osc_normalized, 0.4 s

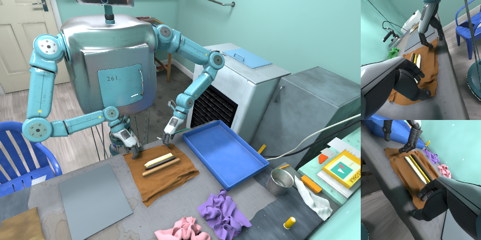R 278 -38 16, 4 2 -100, 95 31 5, 36, tips 14 21 125, 21 72 126, 4 73 125. L 314 157 48, 0 0 -100, -50 87 0, 36, tips 15 -21 125, 22 -72 125, 4 -72 125. Base. Camera 945 -253 814, -62 46 -64, 53 84 9

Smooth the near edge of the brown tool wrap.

[0.010, 0.006, 0.004, 0.000, 0.000, 0.000, 0.41, 0.004, 0.038, -0.010, -0.003, -0.028, -0.009, 0.000, -0.011, -0.007, 0.000, 0.000, 0.000, 0.000, 0.000, 0.000, 0.25, 0.000, 0.000, 0.000, 0.000, 0.000, 0.000, 0.000, 0.000, 0.000, 0.000, 0.000, 0.000]
